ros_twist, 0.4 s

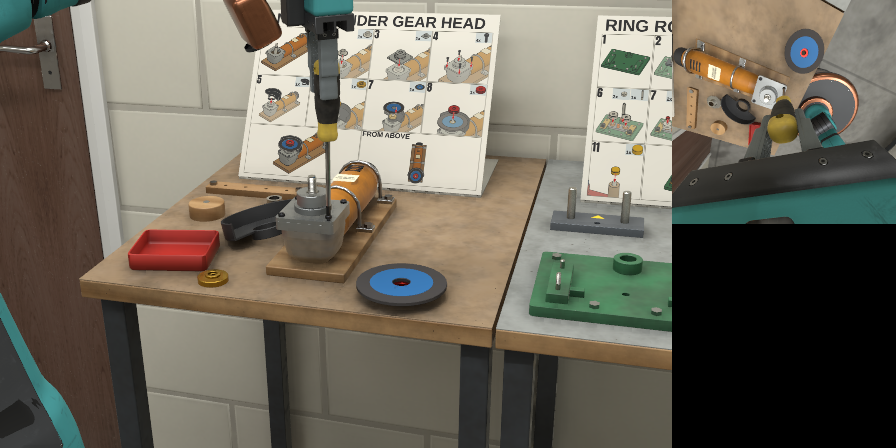R 332 -277 260, 0 0 -100, -94 -34 0, 31. Camera -780 -347 532, 92 5 -38, 4 -100 -3

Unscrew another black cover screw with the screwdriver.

twist: {linear: {x: 0.004, y: 0.007, z: 0.014}, angular: {x: 0.00, y: 0.01, z: -1.44}}
gripper: {position: 0.022}
